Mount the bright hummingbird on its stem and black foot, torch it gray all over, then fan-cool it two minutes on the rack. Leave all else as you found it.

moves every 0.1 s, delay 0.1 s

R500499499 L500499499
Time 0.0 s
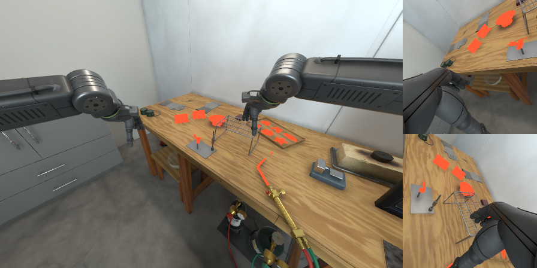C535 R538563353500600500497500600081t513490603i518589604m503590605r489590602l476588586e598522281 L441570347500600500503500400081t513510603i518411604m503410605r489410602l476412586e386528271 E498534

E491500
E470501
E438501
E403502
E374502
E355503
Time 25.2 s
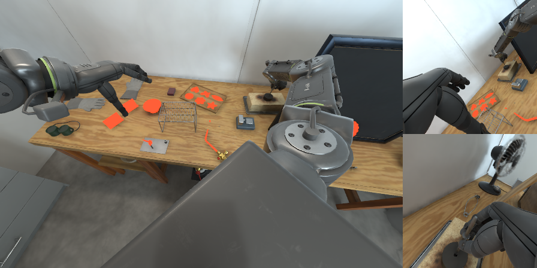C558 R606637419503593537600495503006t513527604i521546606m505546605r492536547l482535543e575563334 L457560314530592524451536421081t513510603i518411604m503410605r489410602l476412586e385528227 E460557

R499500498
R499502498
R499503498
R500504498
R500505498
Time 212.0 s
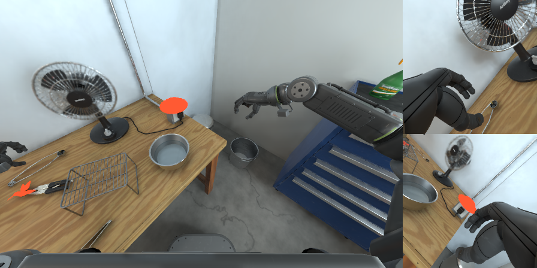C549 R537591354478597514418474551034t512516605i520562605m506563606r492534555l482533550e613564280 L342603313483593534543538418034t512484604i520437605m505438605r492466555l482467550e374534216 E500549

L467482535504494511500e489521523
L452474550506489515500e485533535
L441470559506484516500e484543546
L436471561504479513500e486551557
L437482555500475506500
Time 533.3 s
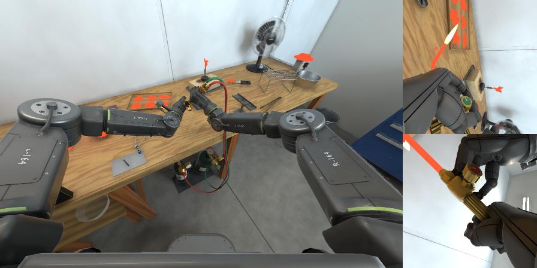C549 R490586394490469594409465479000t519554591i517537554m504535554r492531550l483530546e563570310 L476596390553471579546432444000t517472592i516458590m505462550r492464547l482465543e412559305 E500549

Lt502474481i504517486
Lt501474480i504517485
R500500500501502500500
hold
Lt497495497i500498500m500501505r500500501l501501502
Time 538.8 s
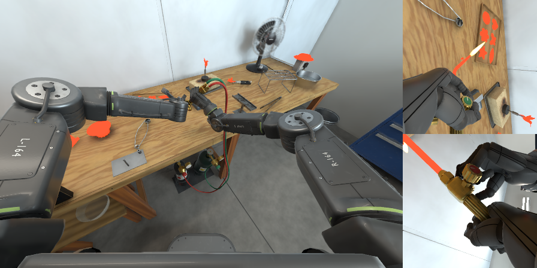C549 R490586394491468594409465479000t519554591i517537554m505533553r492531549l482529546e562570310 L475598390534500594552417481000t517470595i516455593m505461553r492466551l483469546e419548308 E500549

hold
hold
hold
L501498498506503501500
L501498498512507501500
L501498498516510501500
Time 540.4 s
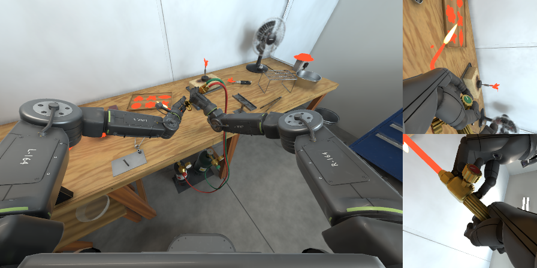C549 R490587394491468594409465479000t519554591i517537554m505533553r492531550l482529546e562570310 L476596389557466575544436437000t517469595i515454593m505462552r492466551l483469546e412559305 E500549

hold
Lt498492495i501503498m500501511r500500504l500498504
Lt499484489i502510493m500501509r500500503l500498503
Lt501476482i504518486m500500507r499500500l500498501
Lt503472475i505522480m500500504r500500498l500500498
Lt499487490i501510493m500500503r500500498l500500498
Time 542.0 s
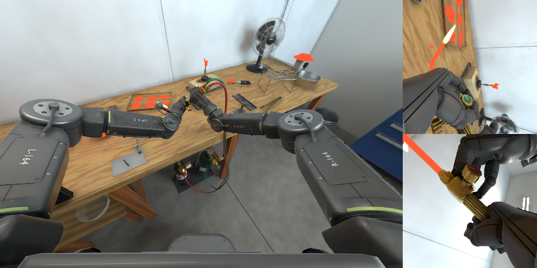C549 R490587394491468594409465479000t519554591i517537554m505533553r492531550l482530546e562570310 L476596389557466575544436437000t517468595i515454594m505462552r492466552l482466547e412559305 E500549

Lm500500503r500500498
Lt498496496i501502498m500501506
Lt497497496m500501508r500500501l500500501
Li500501498m500502509r500500503l500500502
Lm500501510l500501503
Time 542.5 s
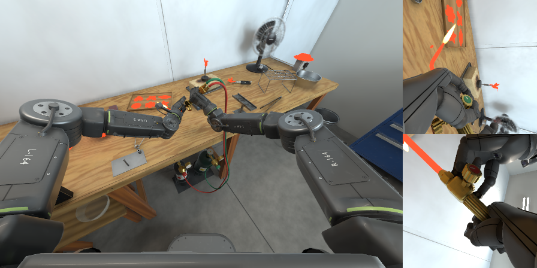C549 R490587394491468594409465479000t519554591i517537554m505533553r492531550l482530546e562570310 L476596389557466575544436437000t517468595i516455594m505462552r492466551l482467546e412559305 E500549

Lt498491493i501506495
Lt504469474i506524478m500500505r500500498l500500498
Lt504471477i506523480m500500503r500500498l501500498
L501498499501500500500t501479484i503514487m500500503
L500498498502501500500t498497493i500496496m500501508r500500502l500500501
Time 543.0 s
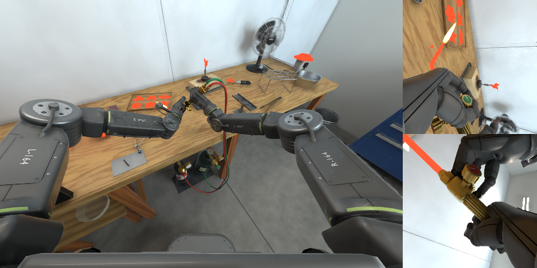C549 R490586394491468594409465479000t519554591i517537554m505533553r492531550l482530546e562570310 L476596389557466575544436437000t518466595i516458593m505462551r492466552l482467547e412559305 E500549

L500499497503502500500t496513496i498484499m500501507l500500503
L499499497504503501500t496516496i498483498m501501508r500499503
L498500496505504501500t496514496i498486498m501501507r500500502
L498500497506505502500t498507498i499494499m500500505
L497501496506506502500t500501500i500500501m500500505
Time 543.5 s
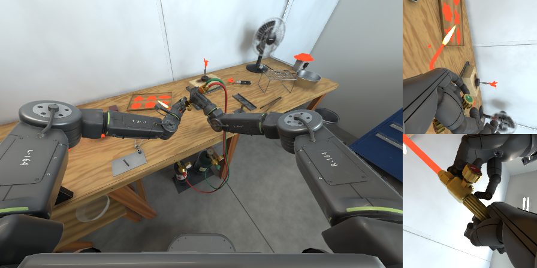C549 R490587395491468594408465480000t519554591i517537554m505533553r492531550l483529546e562571310 L476596389560463571542439433020t513483590i514438591m506463558r492466555l482467550e411560305 E500549

L498501496506506502500t500498500i500502501m500500506
L498500496505505502500m500499507
L499500497t500499500
L499499498503502501500
Lm500500503
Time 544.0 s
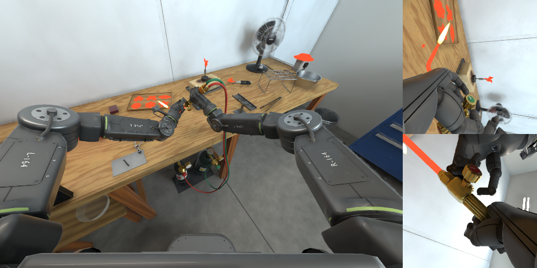C549 R490587394491468594408465480000t519554591i517537554m505533553r492531550l483529546e562571310 L475596388565461565539444427018t513482590i514439592m505463566r492466555l482467550e409562304 E500549

Lm499500500
Lm499500499
L501499498500500500500m500500498
L501499498m500501498
Lm500500499
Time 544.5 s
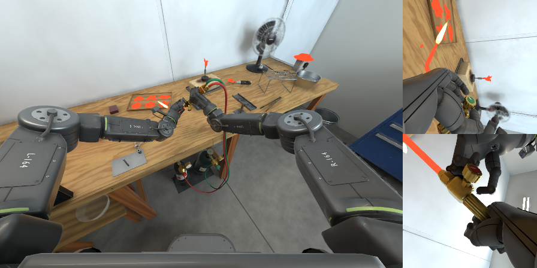C549 R490587394491468594409465480000t519554591i517537554m505533553r492531550l483529546e562571310 L475596388566460564539445426018t513482590i514439592m505463566r492466555l482467550e409562303 E500549

Lm500500499
Lt501497500i501503500m500500498
L501499499t501495500i501505500
L501498500
Li500505500
Li500505500
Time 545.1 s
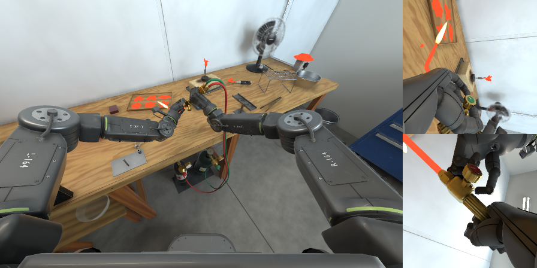C549 R490587394491468594409465480000t519554591i517537554m505533553r492531550l483530546e562571310 L476596388566460564539445426012t514478590i515444592m505463563r492466555l482467550e409562304 E500549

Lt500498500i500505500
Lt500501500i500501499
Lt501493497i502508496m500500498r500500499l500500499
Lt501485493i503515491m500500497r500500497l500500498
Lt502480489i504520487
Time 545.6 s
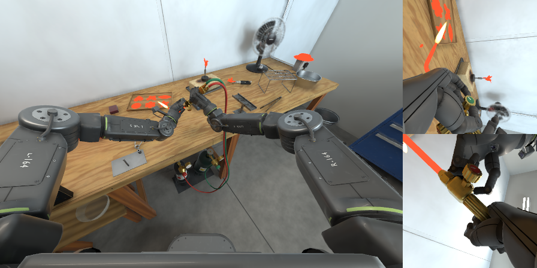C549 R490587394491468594409465479000t519554591i517537554m505533553r492531550l483530546e562571310 L476596388566460564539445426009t514476590i515447591m505463562r492466555l482467550e409562304 E500549

Lm500500497r500500498l501500498
Lt503480490i504520487r500500498l501499498
Lm500500497r500500498
Li504521487r500500498l500500498
Lm500500497r500500498l500500498
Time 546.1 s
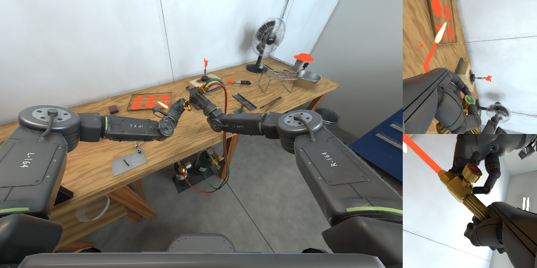C549 R490587394491468594409465480000t519554591i517537554m505533553r492531550l483530546e562571310 L476596388566460564539445426006t514474590i515447591m505463558r492466551l483466547e409562304 E500549

hold
Lt503480489i504521486m501500498r500500498l500500498
hold
Lm500499498r499499498l500499499
hold
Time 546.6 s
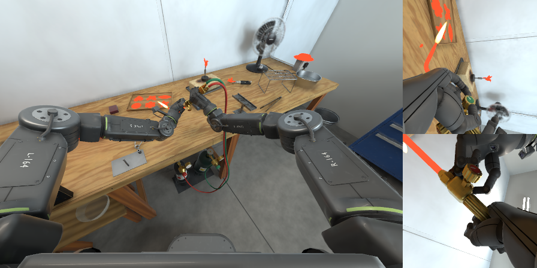C549 R490587394491468594409465480000t519554591i517537554m505533553r492531550l483530546e562571310 L476596388566460564539445426006t514474590i515448592m506463554r492466549l482467544e409562304 E500549

hold
L501498500494496500500
L501498501488492499500
L501497502483489499500
L501498503480488499500
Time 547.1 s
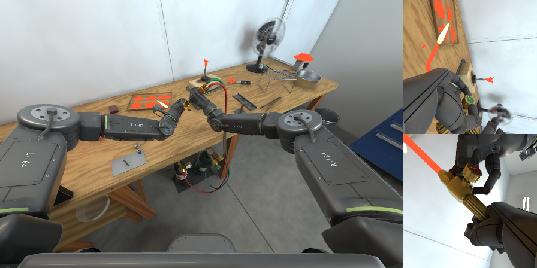C549 R490587394491468594409465480000t519554591i517537554m505533553r492531550l483530546e562571310 L476596388564463568541442429007t514474590i515448592m505462553r491465547l482466543e410561304 E500549

L501498503479487499500r500499499l500499499
L500499503479487499500
L499499502479486499500
L499500501479487499500t504478488i504519487r500499500
L499500499479487499500t503478486i503516489
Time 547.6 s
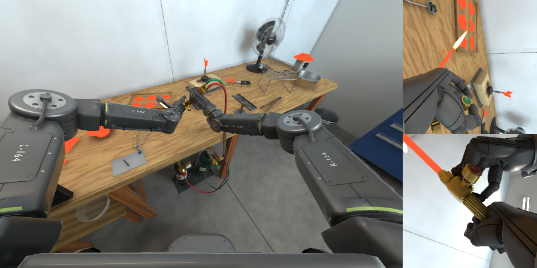C549 R490587394492467594409465480000t519554591i517537554m505533553r492531550l483530546e562571310 L475597391549484586550424458003t516474591i516454589m505462550r491465547l482465543e415551306 E500549

L500499498479487499500t502478485i503513492
L500499497479487499500t500478484i503515491e520478504
L500499497479486499500t500478484i503515491
L500498497479486499500t500477483i503515490
L501498497479486498500t501475481i504516487
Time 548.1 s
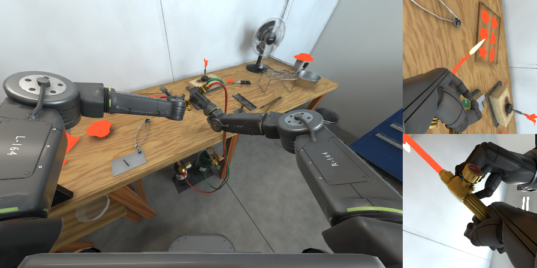C549 R490586394491468594409464479000t519554591i517537554m505533553r492531550l483530546e562570310 L474598391535506594553417486000t518469592i517461589m505462549r492464547l482465543e420544307 E500549

L501498497479487498500t501474481i504516486
L501498497480487498500t501473480i504516485
L501498497485491499500
Lt496498499i500497500m500501503r500500501l500501501
Lm500502506r500501504l501502504
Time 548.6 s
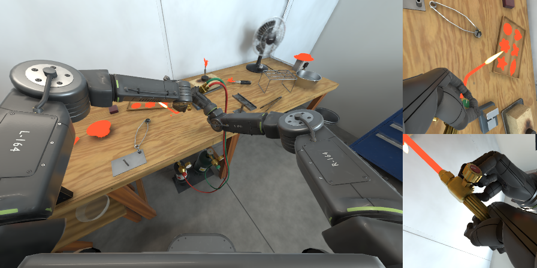C549 R490586394491468594409464479000t519555591i517537554m505533553r492531550l483529546e562570310 L473599391519530593551416516000t519465591i516460591m505461551r492464547l482465543e426541309 E500549

L501498498498499500500t500478482i505520481
L501499498m500501502r500500501l500500501
Lt501482486i504517486m500500499r500499498l500499499
Lt500486490i503513490m500500499r500500498
L501499498t500485490
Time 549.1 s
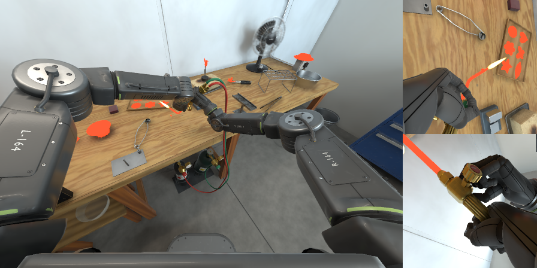C549 R490587395491468594408465480000t519554591i517537554m505533553r492531550l483529546e562570310 L473599390517534592551416521000t518464591i516458592m505463555r492464549l482466545e427541309 E500549

L499498497t500483488i503515488
L496495495t501482487i504516487l500500499
L491491489
L485486481
L480481471t500484489i503515489
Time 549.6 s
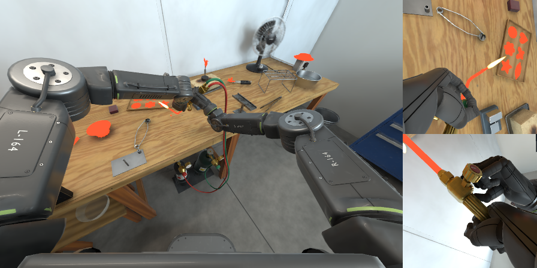C549 R490587394491468594408466479000t519554591i517537554m505533553r492531550l483529546e562570310 L472598389518534592551416521000t517464591i516458591m505463554r492465548l482466544e426540308 E500549

L477477463t501482487i504516487
L478478463
L485484473
Le490492493
hold
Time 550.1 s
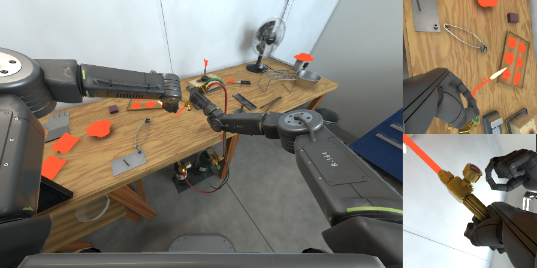C549 R490586394491468594409465479000t519554591i517537554m505533553r492531550l483529546e562570310 L465590378518533593551416521000t517464591i516458591m505463554r492465548l482466544e414533302 E500549

L500499497t500485489i503514489m500499498r500499498l500499499
Lt499489492i502510493m500500498l500499498
Lt499494494i502506495m500500498r500499498
Lt498498497i501502498m500499498r500499498l500499498
Lt499500499i500499500m500500498
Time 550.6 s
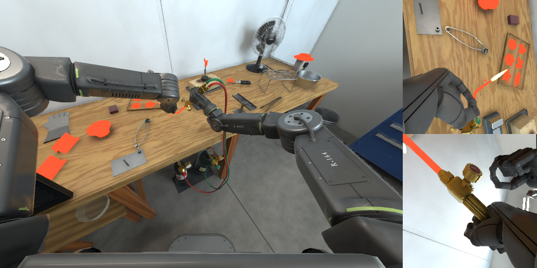C549 R490587394491468594409465480000t519554591i517537554m505533553r492531550l483529546e562570310 L464590377518534592551416521000t517464591i516457591m505463552r492464546l481465542e413532302 E500549

Lt512493499i498484509m500503508r500501501
Lt527482495i498454510m499497535r500505519l502504508
Lt532471487i501438499m498460553r497486548l500500531
Lt523465479i507443481m498411528r493440550l491469545
Lt505465475i508468480m500418502r493411516l483429521
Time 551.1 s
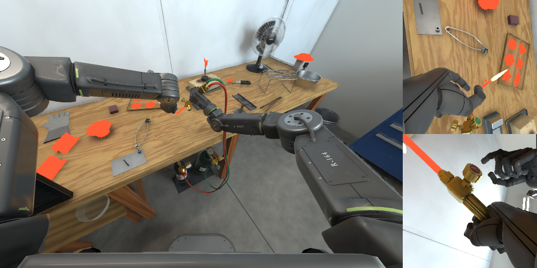C549 R490586394491468594409465480000t519554591i517537554m505533553r492531550l483529546e562570310 L464590377518534592551416521002t543450587i514412602m504458589r492469568l482470553e414532302 E500549

Lt497477482r496430488l485435499
Lt494487490i503495495
Lm500493493r500493492
Lt504507508m500494494r500495494l500497497
Lt503512510m500496496
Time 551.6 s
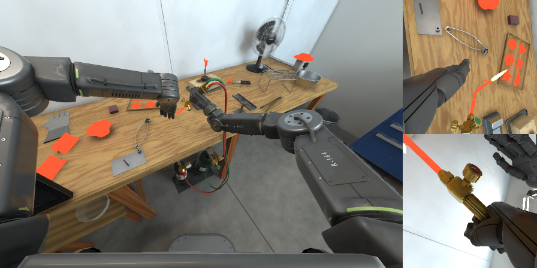C549 R490586394491468594409465480000t519554591i517537554m505533553r492531550l483529546e562570310 L464590377518534592551416521025t548414561i522379581m504375590r485382587l467399573e414532302 E500549

Lt507514509i500500499
Lt525524504
Lt531525496i500499498
Lt527527495i500497496
Lt517535497
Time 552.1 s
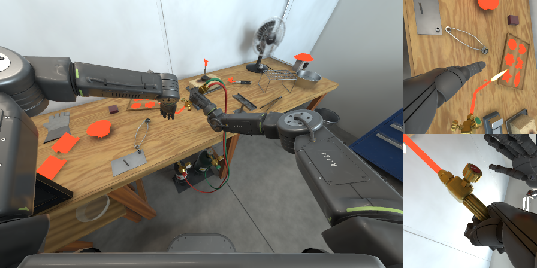C549 R490586394491468594409465480000t519554591i517537554m505533553r492531550l483529546e562570310 L464590377518534592551416521051t572439572i522381583m504371586r485379584l467397572e414532302 E500549

Lt510536499
Lt505538499i500498498
Lt502539492
Lt499534489i500500499
Li500501501
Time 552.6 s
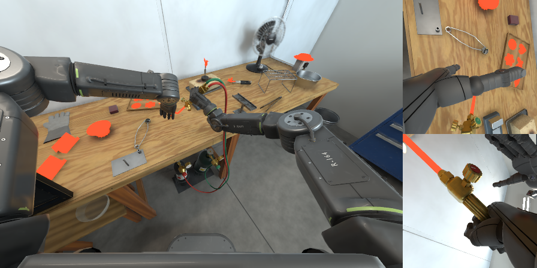C549 R490586394491468594409465480000t519554591i517537554m505533553r492531550l483529546e562570310 L464590377518534592551416521081t591493567i522378580m504371586r485379583l467397572e414532302 E500549

Li500501501
Li500501501
Lt500501499
R499496498500500499500 L499501498500499499500
R497492497502499498500 L497506497500497496500
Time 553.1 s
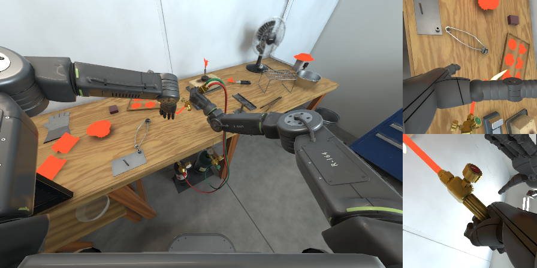C549 R490586394491468594409465480000t519554591i517537554m505533553r492531550l483529546e562570310 L464590377518534592551416521081t589515558i522380581m504371586r485379583l467397572e414532302 E500549

R493485496505498497500 L495512494499494492500
R489479494508496496500 L492520491498491487500
R487475492511495494500 L490525489498488483500
R486475490513496492500 L489528488497486481500
R487477489515497490500 L489528487497485481500
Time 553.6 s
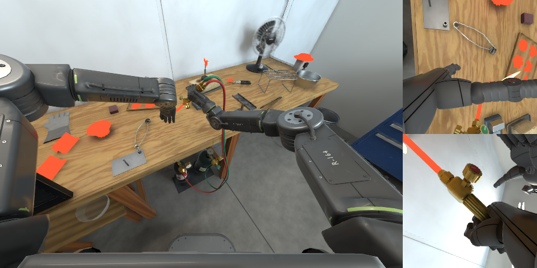C549 R487581393487461591408470474000t519554591i517537554m505533553r492531550l483529546e561568311 L462595375514533593539412526081t589515558i522380581m504371586r485379583l467397572e410536301 E500549

R488480488517499488500 L490527487497484481500
R489484487518500486500e499496501 L490526486497484481500
R490486486519501486500e501498500 L491525486497484481500
R492489485519502486500e501498501 L490523486497483481500
R493491485520503486500e498495502 L491522485497483481500
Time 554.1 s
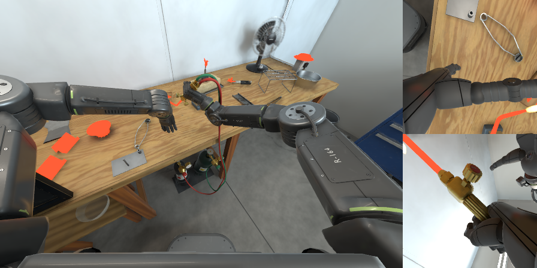C549 R481574388478443579405494468000t519554591i517537554m505533553r492531550l483529546e561565311 L457607370502535594506406535081t589515558i522380581m504371586r485379583l467397572e403545299 E500549

R493493485520503486500 L491521485497482481500
R493494485520504486500 L491520485497482482500
R494496485520504487500 L491520485496482482500
R495497485521504487500 L491518486496482483500
R496498485521504487500 L491517486496482483500
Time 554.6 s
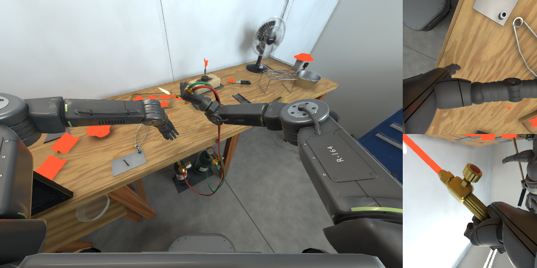C549 R478572382469428562405518475000t519554591i517537554m505533553r492531550l483529546e561563311 L454615365489540591475410536081t589515558i522380581m504371586r485378582l467397572e397551296 E500549

R496500484521505487500 L491516486497482483500
R497501484521505488500 L491515486497482483500
R497502484521505488500 L491514485497482483500
R498503484521505489500 L491513485496481483500
R498504484522506489500 L492512486496481483500
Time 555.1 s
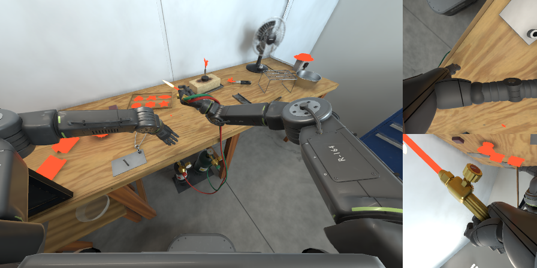C549 R477572376460419542409539488000t519554591i517537554m505533553r492531550l483529546e562562311 L449622360478548585447421531081t589515558i522380581m504371586r485378582l467397572e391557291 E500549

R498506483522506489500 L492511486496481484500e489508489
R499507483522506489500 L492511486496481484500
R499508483522506490500e501501500 L493510486496481484500
R500509483522507490500e502502500 L493509487496481484500
R500509484520506491500e500502501 L494507488496483486500
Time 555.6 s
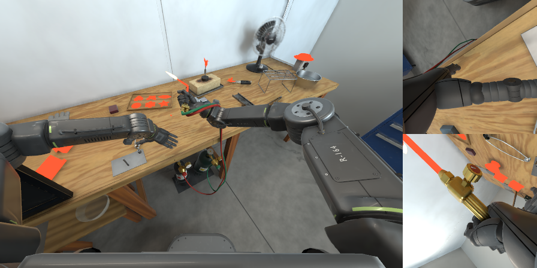C549 R476575370452415523414550506000t519554591i517537554m505533553r492531550l483529546e564562311 L446626355469557576427435519081t589515558i522380581m504371586r485378582l467397572e388560287 E500549

R501506489514505494500 L496505491498488490500
hold
R501499497
hold
hold
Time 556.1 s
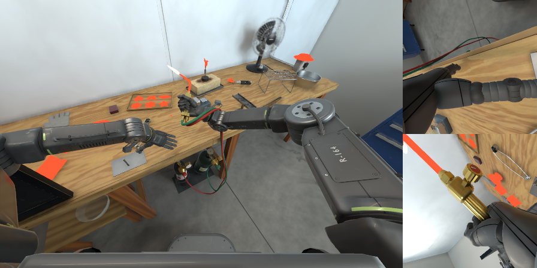C549 R476578366447416511418554519000t519554591i517537554m505533553r492531550l483529546e564563311 L444629352466564569417446509081t589515558i522380581m504371586r485378582l467397572e385562284 E500549

hold
R501502493507502497500 L499500496498494495500
R501507488514504494500 L497502493497489490500
R502511484520506492500 L496504490496484486500
R502513482523507492500 L496504488496482485500
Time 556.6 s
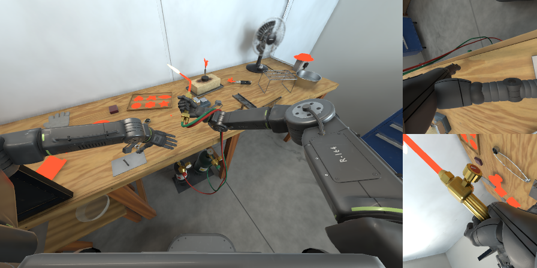C549 R476579365444417505420555525000t519554591i517537554m505533553r492531550l483529546e565563311 L444629351466567566413451505081t589515558i522380581m504371586r485378582l467397572e384563282 E500549

R502514482524507492500 L496504488496482484500
R502515482524507492500 L497502489496482484500
R503516481524507492500 L498502490496482484500
R503517481524507492500 L499500491496482484500
R503518480524507492500 L501500492496483484500
